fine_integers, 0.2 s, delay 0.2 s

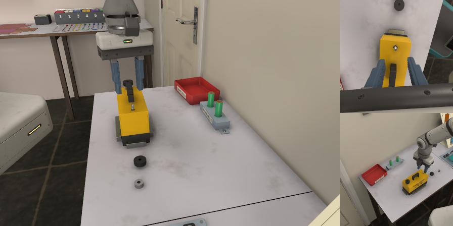R 404 177 965, -1 -1 -100, -81 -59 1, 40. Base. Camera 605 -312 1182, -18 86 -49, 98 20 -1
40448,17719,96532,27932,-14149,-32,3971,0,0,0

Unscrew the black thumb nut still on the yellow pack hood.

36776,26634,98215,23523,-20777,5,3970,-17,0,0
